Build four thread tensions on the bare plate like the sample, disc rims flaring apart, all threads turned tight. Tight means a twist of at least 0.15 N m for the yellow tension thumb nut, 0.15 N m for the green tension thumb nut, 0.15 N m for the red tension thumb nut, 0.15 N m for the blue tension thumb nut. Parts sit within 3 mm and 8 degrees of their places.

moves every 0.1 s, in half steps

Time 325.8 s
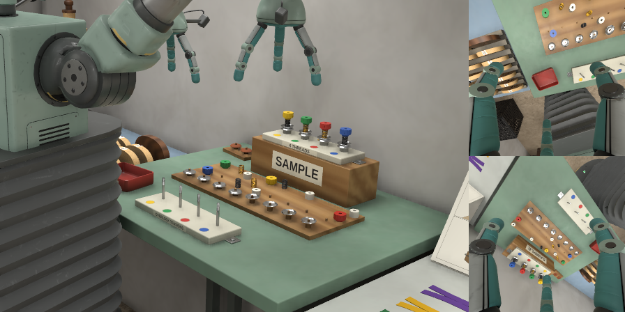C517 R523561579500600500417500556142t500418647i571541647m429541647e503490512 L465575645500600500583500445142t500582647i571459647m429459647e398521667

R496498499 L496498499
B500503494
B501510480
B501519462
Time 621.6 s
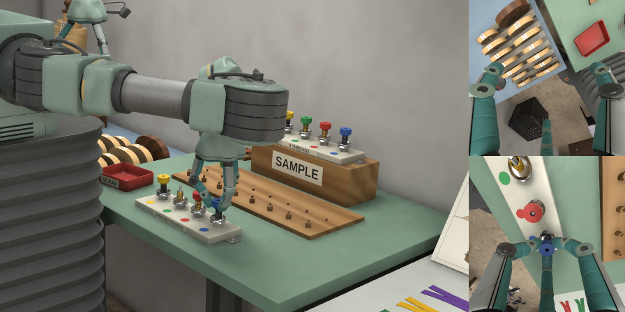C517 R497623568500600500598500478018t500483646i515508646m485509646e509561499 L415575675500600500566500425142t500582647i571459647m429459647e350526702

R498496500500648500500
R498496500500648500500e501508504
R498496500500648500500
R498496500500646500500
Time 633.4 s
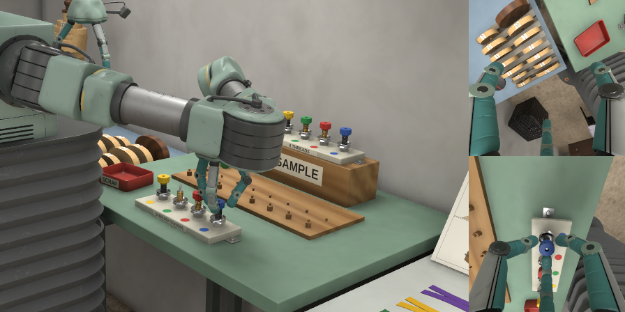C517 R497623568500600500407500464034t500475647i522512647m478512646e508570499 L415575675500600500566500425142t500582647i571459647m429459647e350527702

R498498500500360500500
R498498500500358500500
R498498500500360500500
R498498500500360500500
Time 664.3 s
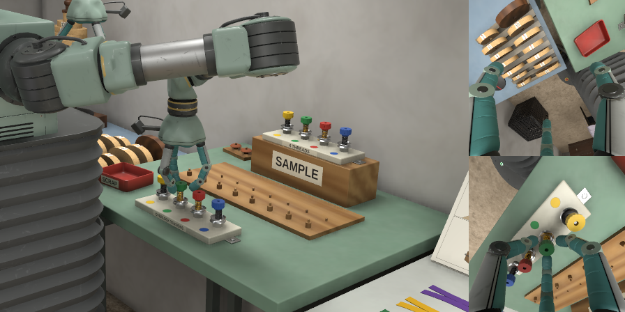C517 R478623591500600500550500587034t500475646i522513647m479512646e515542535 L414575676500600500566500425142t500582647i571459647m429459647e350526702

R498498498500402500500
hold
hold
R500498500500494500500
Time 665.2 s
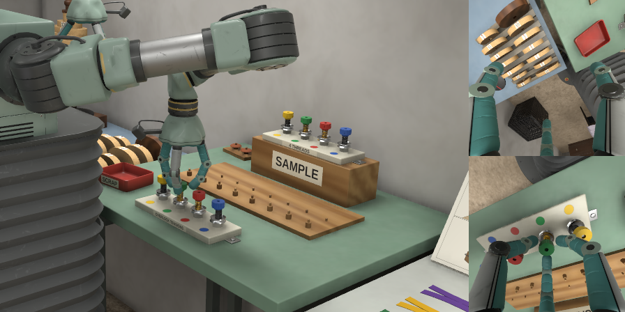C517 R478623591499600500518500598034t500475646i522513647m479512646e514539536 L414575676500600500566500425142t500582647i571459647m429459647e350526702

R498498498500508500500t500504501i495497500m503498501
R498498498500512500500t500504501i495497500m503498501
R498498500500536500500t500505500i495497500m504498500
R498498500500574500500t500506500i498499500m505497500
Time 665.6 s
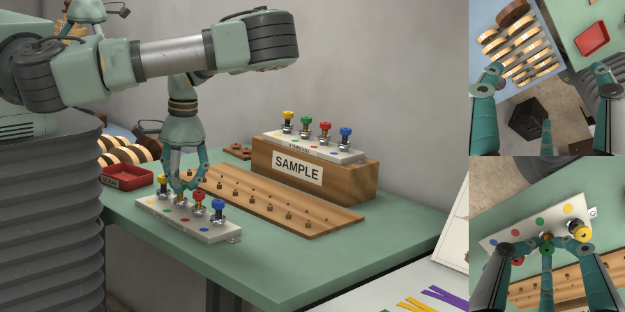C517 R478623591499600500526500596022t500481647i516509647m483510647e514540536 L414575676500600500566500425142t500582647i571459647m429459647e350526702

R498498500500608500500t500501499i500500499m505497499
R500498500500630498500t500506497i492496496m506496497
R498498500500638498500t500515492i480490489m516490490
R498498500500640500500t500519490i477488486m520488486
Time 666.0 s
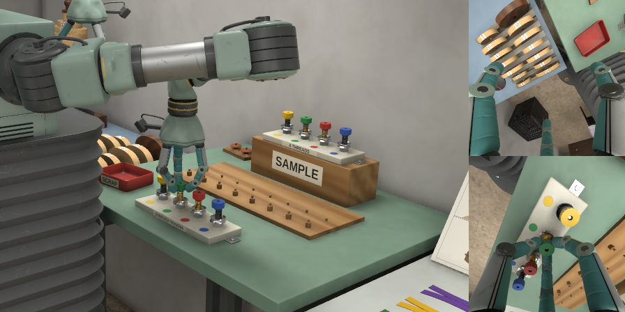C517 R478623591500600500580500561019t500482647i515508646m485509647e515545535 L415575675500600500566500425142t500582647i571459647m429459647e350526702

R498498500500640500500i478488487m520488487
R498496498500642500500t500518491
R498496498500642500500
R498496498500642500500t500519490i477489486m521487486
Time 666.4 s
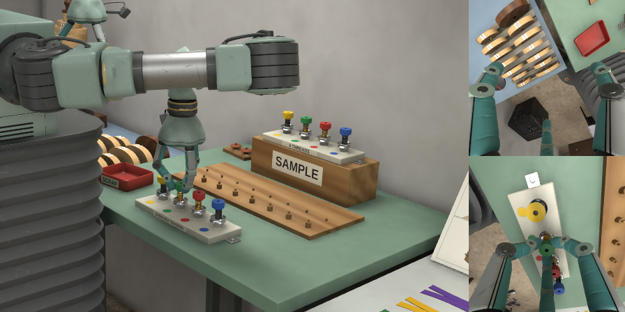C517 R477623591500600500599500486018t500483646i515507646m486509646e516550534 L415575675500600500566500425142t500582647i571459647m429459647e350526702

R498496500500642500500t500521489i474488484m523485484e503526496
R498496500500642500500t500523487i471487481m525483481
R498496500500642498500t500523487i470486480m526482480
R498496498500640498500
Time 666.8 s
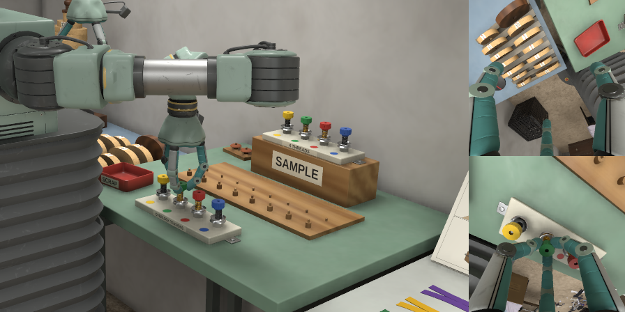C517 R478623591500600500559500419017t500483646i515507646m486509646e516555533 L415575675500600500566500425142t500582647i571459647m429459647e350526702

R498496498500640500500
R498496500500640500500
R498496500500642500500
R498496500500642500500
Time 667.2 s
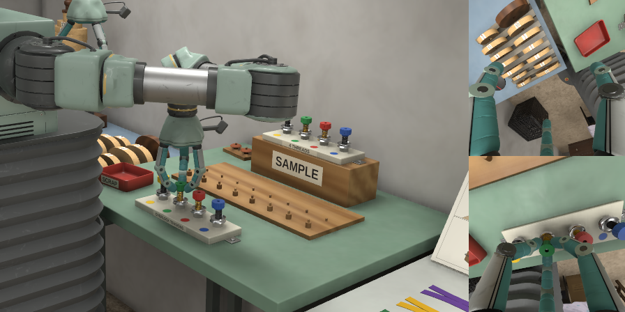C517 R478623591500600500484500401017t500483646i515507646m486509646e516561532 L415575675500600500566500425142t500582647i571459647m429459647e350526702

R498496500500642500500
R498496500500642500500i470487480m526481480
R498496500500642500500
R498496500500640500500
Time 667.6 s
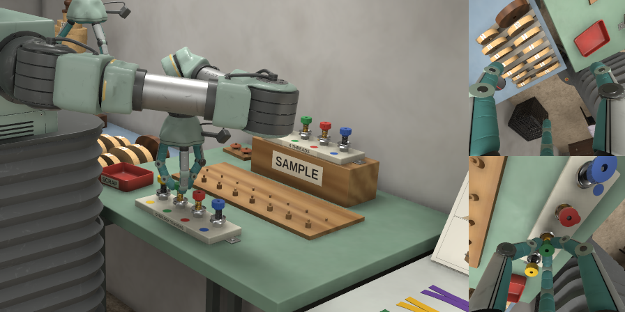C517 R478623591500600500418500443017t500483646i515507646m486509646e516567532 L415575675500600500566500425142t500582647i571459647m429459647e350526702

R498496500500640500500
R498496500500640500500
R498496500500642500500
R498496500500642498500
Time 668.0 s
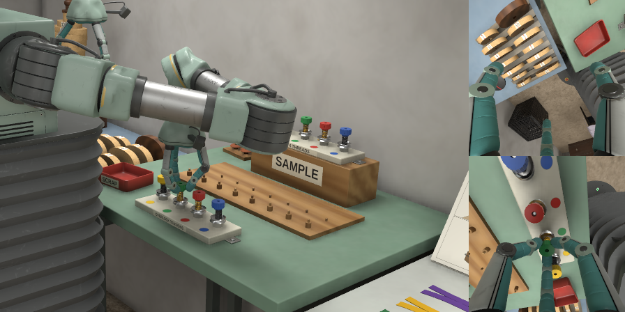C517 R478623591500600500400500508017t500483646i515507646m486509646e515574532 L415575675500600500566500425142t500582647i571459647m429459647e350526702

R498496500500642498500
R500496500500640500500
R500496500500640500500
R500496500500642500500
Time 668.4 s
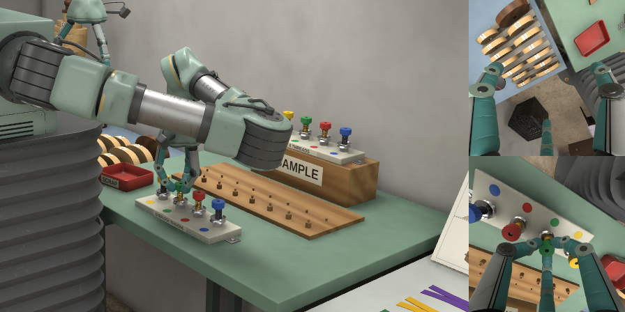C517 R477623591500600500444500583017t500483646i515507646m486509646e513581533 L414575675500600500566500425142t500582647i571459647m429459647e350526702

R500496500500618500500i470488480m526481479
R500496500500576500500
hold
hold
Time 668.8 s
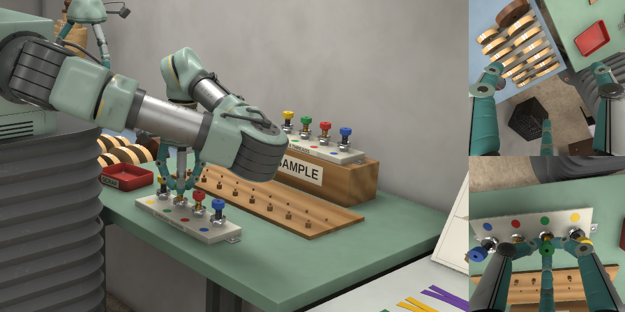C517 R477623591499600500493500600017t500483646i514507646m486509646e512586533 L414575676500600500566500425142t500582647i571459647m429459647e350526702

hold
hold
R500496500500496500500t500518491i477490486m521485486
R500496500500484500500t500506497i491497496m507494496
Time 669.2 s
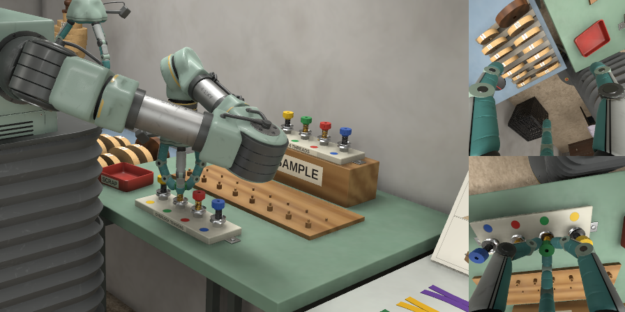C517 R477623591499600500494500600018t500483646i515507646m485509646e512586533 L414575675500600500566500425142t500582647i571459647m429459647e350526702

R500496500500448500500t500499500i501500500m499500500
R500496500500406498500t500498500i502501500m498501500
R500496498500376498500t500498500i502501500m498502500
R498498498500362500500t500497500i503501500m497503500
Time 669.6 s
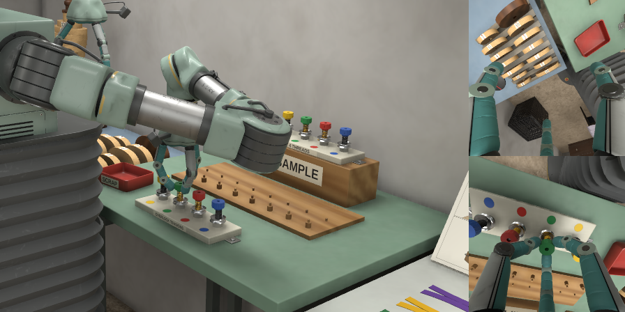C517 R478623591500600500446500584024t500480647i517510647m483510647e513582533 L414575676500600500566500425142t500582647i571459647m429459647e350526702

R498498498500360500500t500495500i505503500m495503500
R498498498500358500500i505503499
R498498498500358500500i503503500
R498498498500358500500i501501500
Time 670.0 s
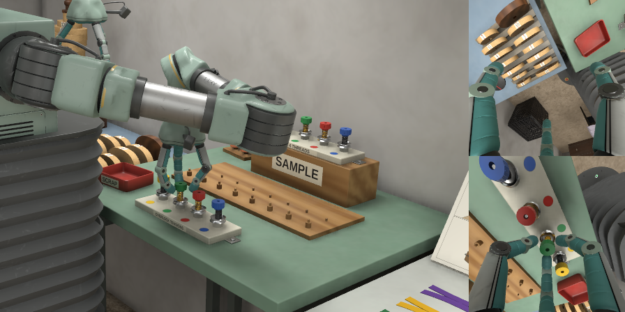C517 R478623591500600500402500520034t500475647i522513647m479512647e515574532 L415575675500600500566500425142t500582647i571459647m429459647e350526702

R496498497500358500500
R498498498500358500500
R498498498500358500500
R498496498500358500500
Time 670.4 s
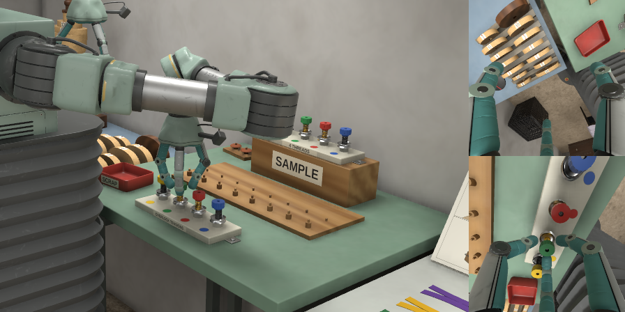C517 R478623591500600500417500444034t500475647i522512647m478512647e515568532 L414575676500600500566500425142t500582647i571459647m429459647e350526702

R498496498500358500500
R498496500500358500500
R498498500500358500500
R498498500500358500500
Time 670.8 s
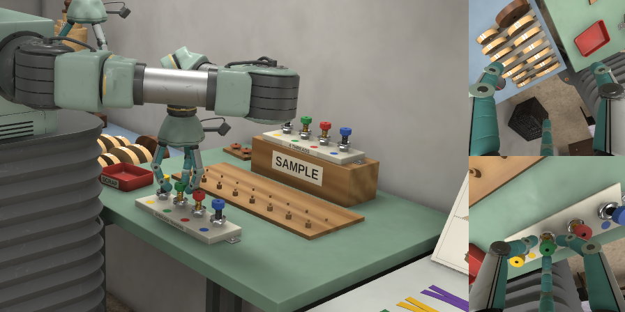C517 R477623591500600500483500401034t500475647i522512647m478512647e516561533 L414575676500600500566500425142t500582647i571459647m429459647e350526702

R498498498500358500500
R498498498500358500500
R498496498500358500500
R498496498500358500500
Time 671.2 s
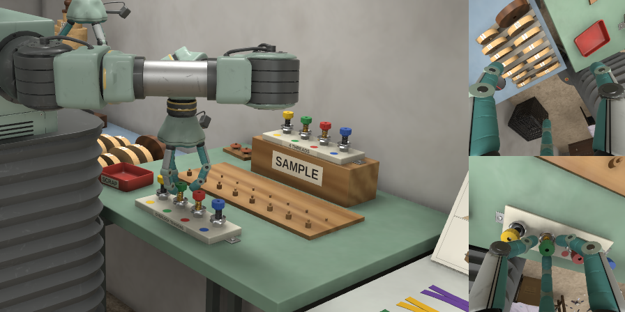C517 R477623591500600500559500419034t500475647i522512647m478512647e516555533 L414575675500600500566500425142t500582647i571459647m429459647e350526702

R498496498500358500500
R498498498500358500500
R498498500500358500500
R500498500500358500500
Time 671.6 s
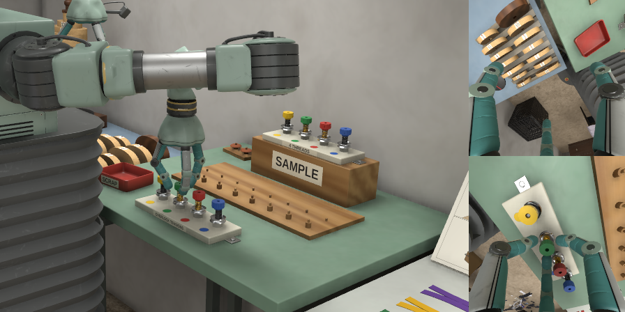C517 R477623591500600500599500486034t500475647i522512647m478512647e516550534 L414575675500600500566500425142t500582647i571459647m429459647e350526702

R500498500500358500500
R500498498500358500500
R498498498500358500500
R498498498500358500500
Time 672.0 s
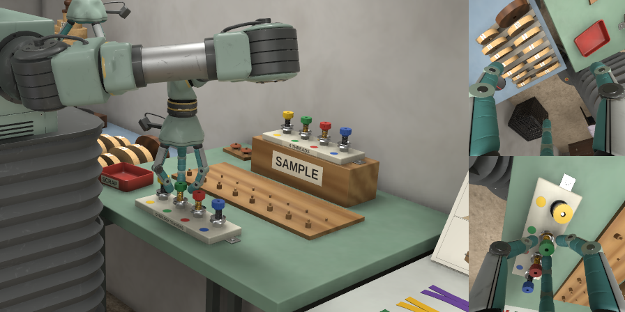C517 R478623591500600500579500561034t500475647i522512647m478512647e515545535 L414575676500600500566500425142t500582647i571459647m429459647e350526702

R498498498500358500500
R498496500500366500500
R498496500500402500500
hold
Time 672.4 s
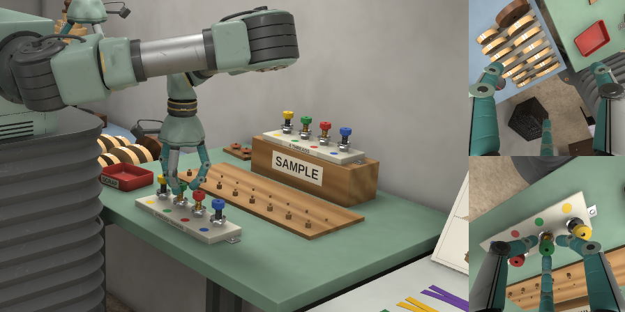C517 R477623591500600500523500597034t500475647i522512647m478512647e514540536 L414575676500600500566500425142t500582647i571459647m429459647e350526702

hold
R500498498500494500500
hold
hold
hold
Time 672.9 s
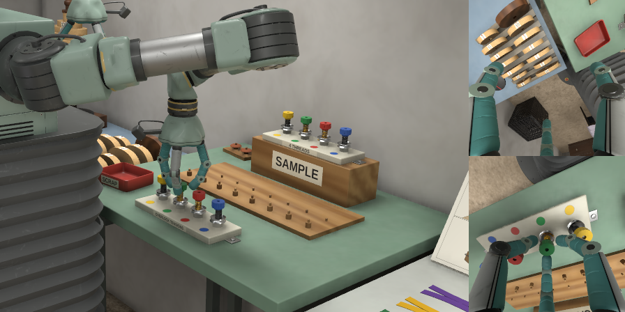C517 R478623591500600500517500598034t500475647i522512647m478512647e514539536 L414575676500600500566500425142t500582647i571459647m429459647e350526702

R498498498500504500500t500506500i496498500m504498500
R498498500500506500500
R498498500500510500500t500506500i495498500m504498500
R498498500500520500500t500506500i495497500m504498500
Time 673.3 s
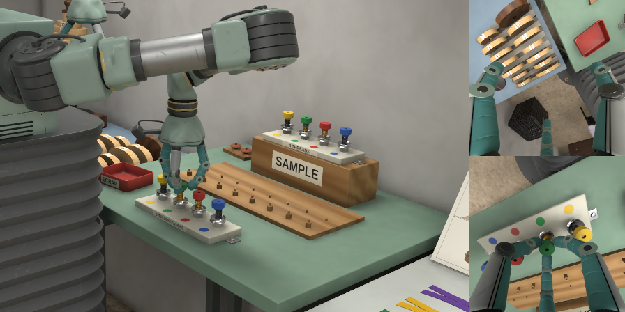C517 R477623591500600500520500598025t500481647i518511647m482510647e514540536 L414575676500600500566500425142t500582647i571459647m429459647e350526702

R498498498500554500500t500506500i496497500m504498500
R498498498500592500500t500500499i495497500m504497500
R498498500500622500500t500506497i493497497m506496497
R498500500500636500500t500515492i482491489m516490490
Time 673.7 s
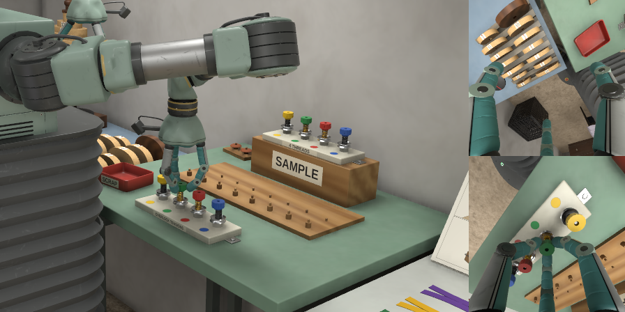C517 R477623591499600500566500575020t500482647i515509647m484510647e515542535 L414575675500600500566500425142t500582647i571459647m429459647e350526702

R498498498500640500500t500524487i474486481m525484481e500528498
R498498498500640500500t500525486i473484480m527483480
R498498498500640500500
R498496498500642500500
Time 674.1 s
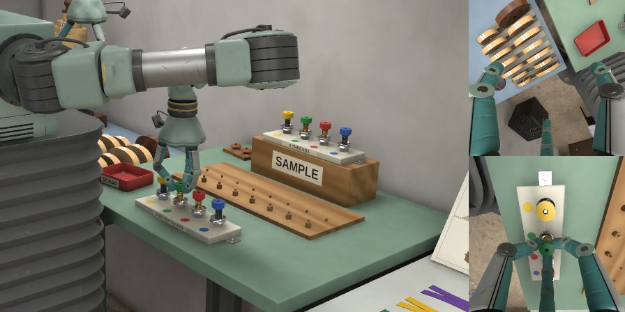C517 R477623591499600500600501507017t500484646i514509646m486510646e515547534 L414575676500600500566500425142t500582647i571459647m429459647e350526702

R498496498500642498500m525483481
R498496500500642498500
R498496500500642500500
R498496500500642500500
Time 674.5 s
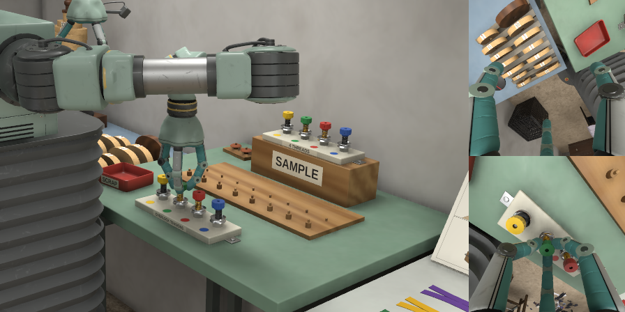C517 R477623591500600500581500441017t500484646i514509646m486510646e516553533 L415575676500600500566500425142t500582647i571459647m429459647e350526702

R498496498500642500500
R498496498500640500500m525482481
R498496498500640500500
R498496498500642500500
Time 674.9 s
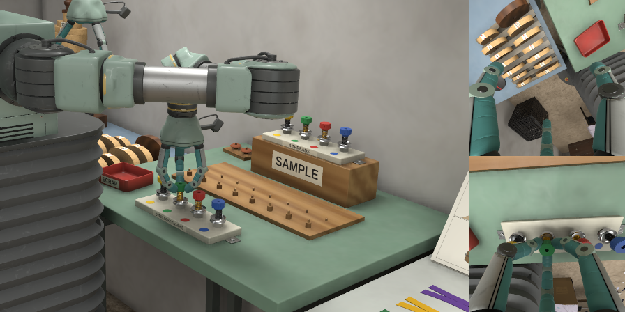C517 R477623591500600500505500400017t500484646i514509646m486509646e516559532 L415575676500600500566500425142t500582647i571459647m429459647e350526702

R498496500498642500500
R498496500498642500500
R498496500500640500500
R498496500500642500500
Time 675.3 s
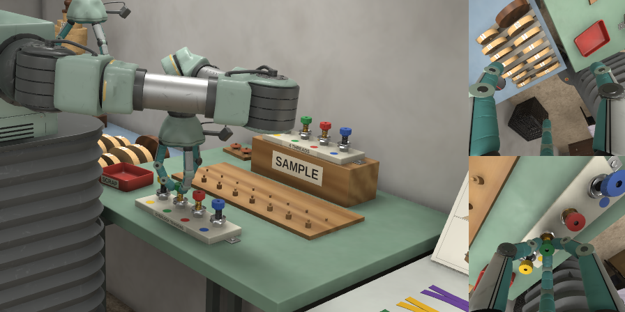C517 R477623591500600500432500427017t500484646i514509646m486509646e516565532 L415575675500600500566500425142t500582647i571459647m429459647e350526702

R498496498500642500500t500523487i475483481m524481481
R498496500500642500500
R498496500500640500500
R498496500500640500500
